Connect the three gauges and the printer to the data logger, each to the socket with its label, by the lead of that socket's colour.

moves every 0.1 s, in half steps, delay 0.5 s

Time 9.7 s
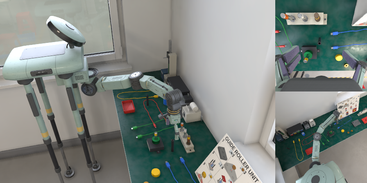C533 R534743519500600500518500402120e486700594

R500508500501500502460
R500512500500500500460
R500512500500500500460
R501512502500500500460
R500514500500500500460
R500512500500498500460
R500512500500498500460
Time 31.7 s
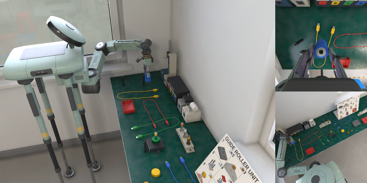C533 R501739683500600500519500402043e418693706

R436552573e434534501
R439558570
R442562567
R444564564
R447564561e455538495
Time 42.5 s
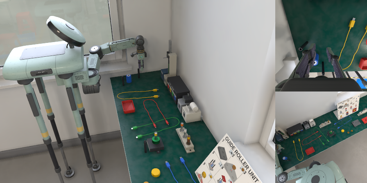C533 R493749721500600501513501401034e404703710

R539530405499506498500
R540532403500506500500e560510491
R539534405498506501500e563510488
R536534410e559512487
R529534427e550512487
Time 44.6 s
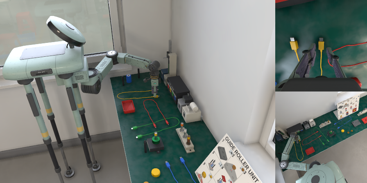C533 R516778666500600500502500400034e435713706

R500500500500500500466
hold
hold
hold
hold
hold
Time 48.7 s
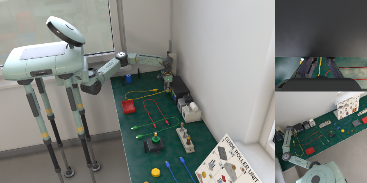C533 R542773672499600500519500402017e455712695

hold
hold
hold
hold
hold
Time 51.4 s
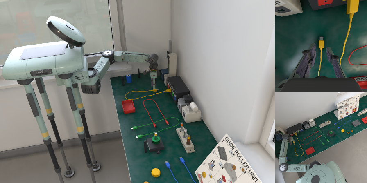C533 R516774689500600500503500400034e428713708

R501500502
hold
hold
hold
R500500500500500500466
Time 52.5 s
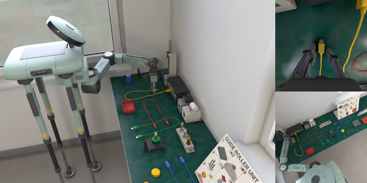C533 R516782689500600500502500400031e428716709

hold
hold
hold
R504484520
R507470544
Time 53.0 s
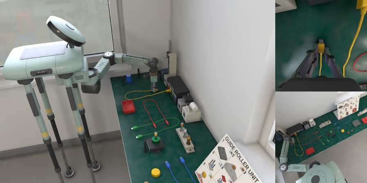C533 R516782689500600500502500400017e428716709

R509462572
R511464593e498486499
R514474604502492499500e505486496
R514486606502482499500e517494495
R516494610502478499500e523502493
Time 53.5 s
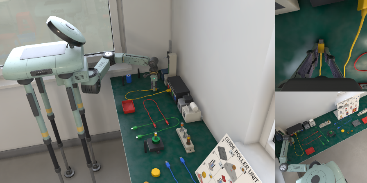C533 R516780691500600500502500400017e428716709

R514498606502478499500e529506492
R514500583502486499500e533506490
R515500558502494499500e530504489
R510502528e517502493
hold
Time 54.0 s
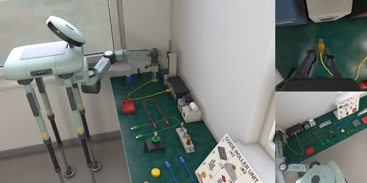C533 R520773716500600499510499401017e429713708

hold
hold
R500500500
R502500501
R511500501
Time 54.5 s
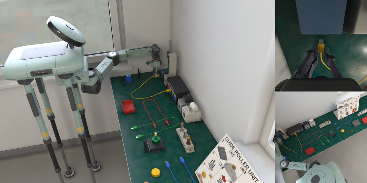C533 R523773733500600500519500402017e436715705

R521502502
R524502503
R522502504
R520500505
R520500503
R524502503501498496500
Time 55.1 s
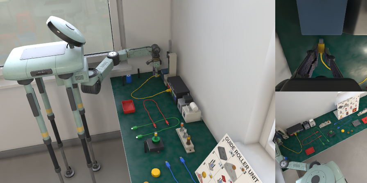C533 R523773733500600500519500402017e437715705

R526502505502498493500
R529502506504500491500
R529502506
hold
hold
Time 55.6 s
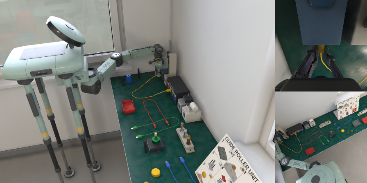C533 R528773734499600500519500402017e444716702

R513500502503500495500
R504500501501500498500
R500500500
R498500499
hold
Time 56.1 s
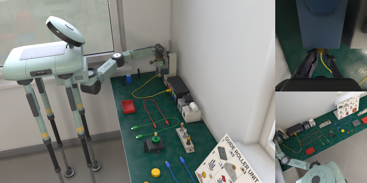C533 R530773734500600500519500402017e447716701

R499500498500502500500
hold
hold
R500500500500500500517
hold
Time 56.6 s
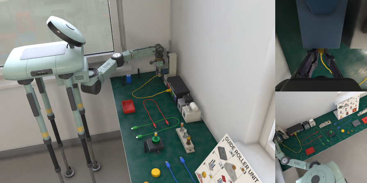C533 R530773734500600500519500402017e445716702

hold
hold
hold
hold
hold
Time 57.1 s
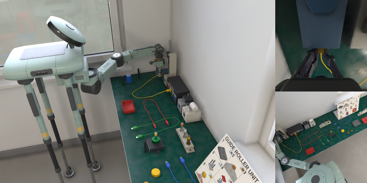C533 R530773734500600500519500402017e445716702

hold
R480490495e474486512
R461478488500502500500
R455456474500506500500
R463442452498510501500
R476456424498518501500e457468510
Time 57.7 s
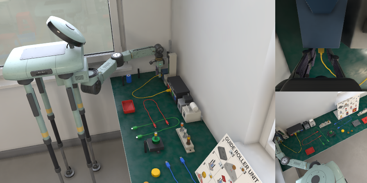C533 R530773734500600500519500402034e445716702

R486480402498524501500
R490498388499528502500
R492504388501530502500
R492506388500532500500e496498501
R493504390498534501500e501492498
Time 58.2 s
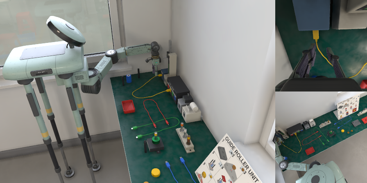C533 R521764726501600500514500401034e434711706

R492504388498534501500e513498496
R494504387498534501500e517500495
R493506385498536501500e523502493
R492506388498538501500e532500489
R493504390498538501500e536502487
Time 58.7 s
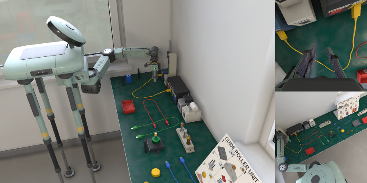C533 R519763698501600501487501401034e429708707

R493504390498538501500e543502483
R492504388498536501500e548502480
R493506390498536501500e550500477
R492506388500538500500
R493506390500536500500
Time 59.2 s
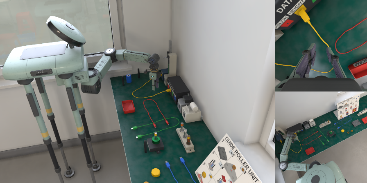C533 R516765668501600501456501410034e433708706

R493504390498534501500e562502463
R491504392498534501500e562496457
R491504390500534500500
R493506390500532500500
R493506392498530501500e564502442
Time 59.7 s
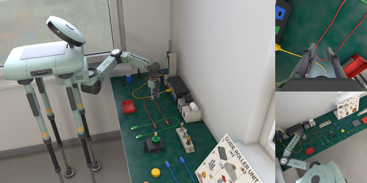C533 R514766639500600501428501430034e446707700

R493506390498528501500e562498436
R491506392500526500500
R492510396500524500500
R494516414498516499500
R495520439498508499500
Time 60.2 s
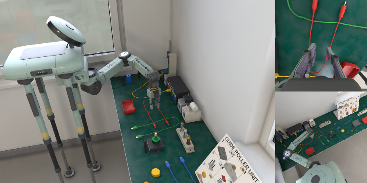C533 R512767609500600501411500455034e463708688

R497514470e514502477
hold
hold
R500498500
hold
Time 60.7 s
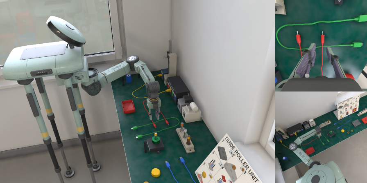C533 R510770584500600500404500473034e478709670

hold
R502514499
R503528497
R501540498500498500500
R500540500
R501532502
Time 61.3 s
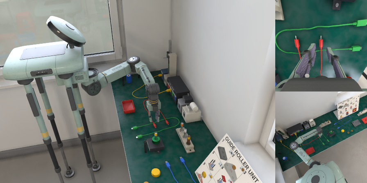C533 R510771582500600500403500474034e480709667

R500524500
hold
R500504500
hold
hold
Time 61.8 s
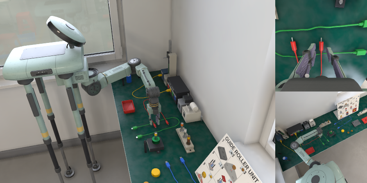C533 R510778581500600500404500473034e481713667

R500500500500500500466
hold
hold
hold
hold
hold
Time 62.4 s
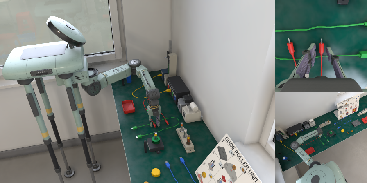C533 R510782581500600500404500473034e481715667

hold
hold
hold
hold
hold
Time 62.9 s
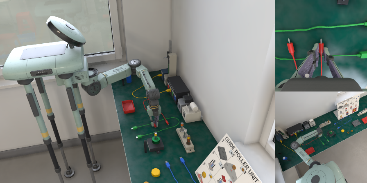C533 R510782581500600500404500473013e481715667

hold
R503482512e493484510
R510462526500496500500
R520454548500480500500
R527460565501460502500
R530470573501444502500e466476541
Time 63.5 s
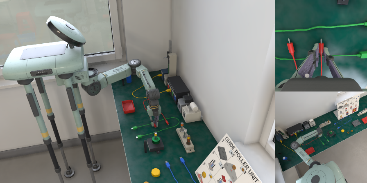C533 R510782581500600500404500473012e481715667

R528478569500436500500
R531484562500436500500
R533490557500436500500
R541494555502432499500e484486515
R545498547502434499500e492488507
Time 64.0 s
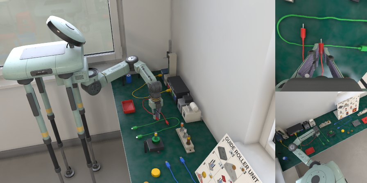C533 R515773592500600500411500455012e477711673

R554502541500436500500e498494501
R558508535500436500500e505500494
R565510529500436500500e514502483
R566512525502440499500e519504478
R557512517501452498500e517506480
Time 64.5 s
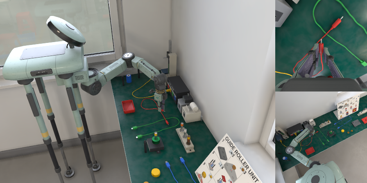C533 R524769608500600500453500412012e470707680

R543512510501466498500e514504483
R524506503499482498500e509502489
Re503502497
hold
R500500500
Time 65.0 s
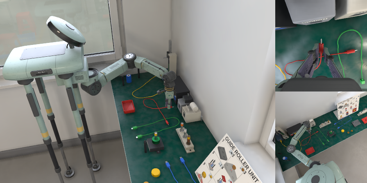C533 R540772616499600500507500400012e473707677

R502502501
R511500503500498500500
R521500502
R524500503
R522500504
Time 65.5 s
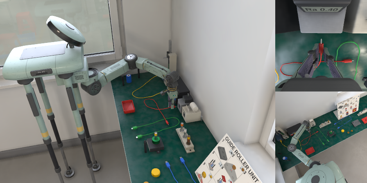C533 R544773617500600500519500402012e475708675

R520500505
R522500504
R524500505501500498500
R524500505501500496500
R524500505
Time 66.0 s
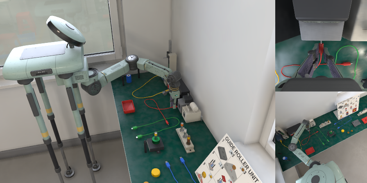C533 R549773618500600500520500402012e476709673

R520500505500500494500
hold
hold
R511500503501498496500
R504500501499498498500
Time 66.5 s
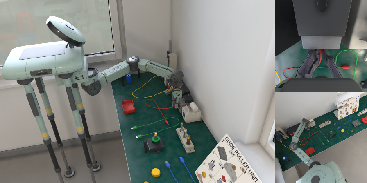C533 R553773619500600500520500402012e479710670

R500500500
R498500499e497492503
hold
hold
hold
R500498500500500500521
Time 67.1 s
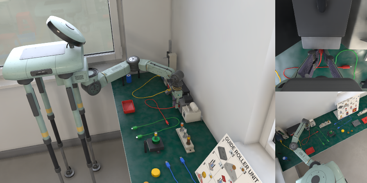C533 R553773619499600500520500402012e479710670

hold
hold
hold
hold
hold
hold
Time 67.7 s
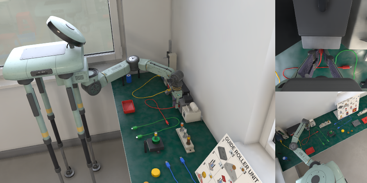C533 R553773619500600500520500402012e478709670

hold
R491482492
R482464482500506500500
R471462467500530500500
R466476454500558500500e501488496
R466490449501574502500e502494493
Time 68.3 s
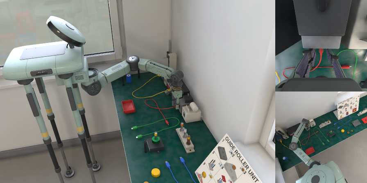C533 R553773618500600500520500402033e478709670

R469496451500578500500e507500490
R471502452500578500500e509508489
R471506452500578500500e509510489
R472508454501576502500e511510486
R472508454501578502500e509508487
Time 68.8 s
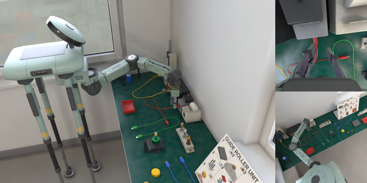C533 R547766612500600500499500400033e478706670

R471510452500576500500
R471512452498572501500
R475518457498558501500
R482522468500540500500
R491514484500520500500
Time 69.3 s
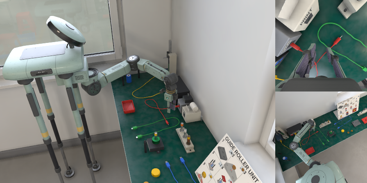C533 R539767600500600500434500425033e480707667

R496504495e501498498
Re498490501
R500500500500500500500
hold
R500502500
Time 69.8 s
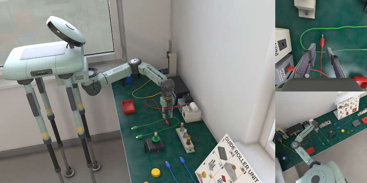C533 R533771588500600500404500472033e483712664

R500514500500498500500
R500528500500496500500
R500536500
R500538500500498500500
R500534500
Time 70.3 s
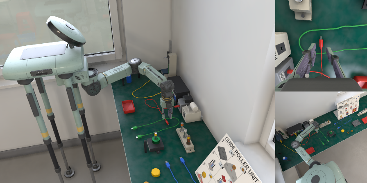C533 R532771588500600500403500475033e483711663

R502524499
R500514500
hold
hold
hold
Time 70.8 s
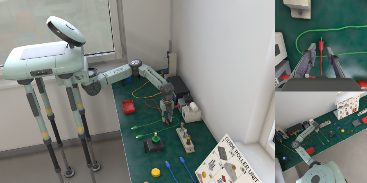C533 R532778588500600500404500473033e483715663

R500498500500500500466
hold
R500500500
hold
hold
hold
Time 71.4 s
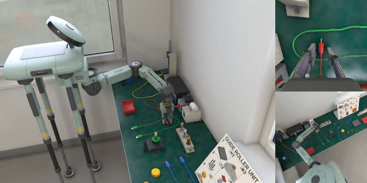C533 R532782588500600500404500473033e483717664

hold
hold
hold
hold
R501476502
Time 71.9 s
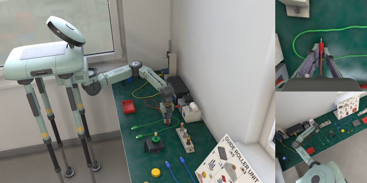C533 R532782588500600500404500473013e483717664

R499448504e496470501
R500418508e492452502
R501402510e492450500
R500392513e491450498
R500390513e489446497
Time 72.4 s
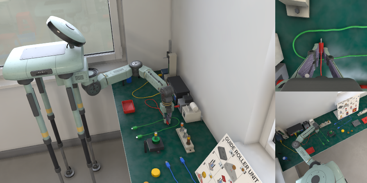C533 R532782588500600500404500473012e483717664

R500390513e490446493
R500390513e489448491
R500390521e486450494
R499396532e483454499
R498408551e476460511
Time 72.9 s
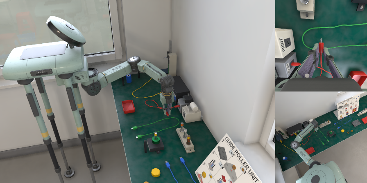C533 R532760590500600500404500473012e481706664

R497422568e471468523
R497446588e466480539
R496470601e461492551
R497496609500494500500e459506560
R497514609502484499500e457514560
